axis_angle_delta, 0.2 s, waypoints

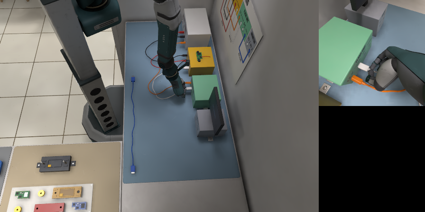R 302 -401 30, 58 11 -81, -44 -79 -42, 0, tips 17 38 106, 19 53 108, 6 44 66. Base. Camera -171 -873 1076, 26 39 -88, 85 -53 1

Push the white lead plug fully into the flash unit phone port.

position: 0.3 -0.1 0.2; rotation: 0.13 0.40 -0.91 0.1; gripper: 0.0; thumb: 0.1 0.8 -0.4; index: 0.1 -0.8 -0.5; middle: 0.0 0.0 -0.3
base: 0.0 0.0 0.0
